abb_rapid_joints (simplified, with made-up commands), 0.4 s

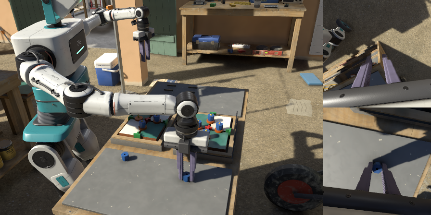R joints 82 45 -83 47 -95 87 -75, 581 -458 27, 0 0 -100, 97 -23 0, 24. L joints 102 82 -93 113 95 -98 -6, 377 411 126, 0 0 -100, 60 80 0, 29. Torso joints 366. Camera 556 -1146 659, -6 87 -48, 100 4 -4
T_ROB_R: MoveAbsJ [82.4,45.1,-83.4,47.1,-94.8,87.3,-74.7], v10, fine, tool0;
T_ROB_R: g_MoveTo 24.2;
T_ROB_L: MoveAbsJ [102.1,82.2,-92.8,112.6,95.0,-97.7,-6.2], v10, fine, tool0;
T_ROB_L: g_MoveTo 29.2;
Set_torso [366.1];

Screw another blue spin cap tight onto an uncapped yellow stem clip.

T_ROB_R: MoveAbsJ [84.5,46.6,-83.2,51.1,-94.8,89.8,-75.7], v40, fine, tool0;
T_ROB_R: g_MoveTo 0.1;
